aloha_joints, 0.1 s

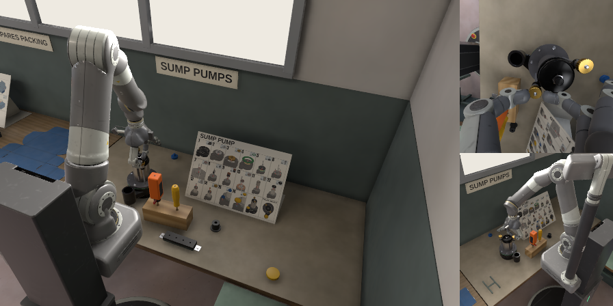R joints 0 17 20 125 -21 46 2, 460 129 198, -1 0 -100, 98 19 -1, 21, tips 0 -23 158, 30 124 158, 0 21 160, -30 125 157. Torso joints 789. Base. Camera -397 -571 1029, 76 28 -59, 37 -93 4
[0.000, 0.293, 0.342, 2.184, -0.362, 0.805, 0.040, 0.14, 0.000, -0.023, 0.158, 0.030, 0.124, 0.158, 0.000, 0.021, 0.160, -0.030, 0.125, 0.157, 0.789, 0.000, 0.000, 0.000]

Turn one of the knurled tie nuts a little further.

[-0.003, 0.294, 0.338, 2.182, -0.360, 0.805, 0.054, 0.10, 0.000, -0.022, 0.158, 0.030, 0.124, 0.158, 0.000, 0.016, 0.160, -0.030, 0.124, 0.157, 0.789, 0.000, 0.000, 0.000]
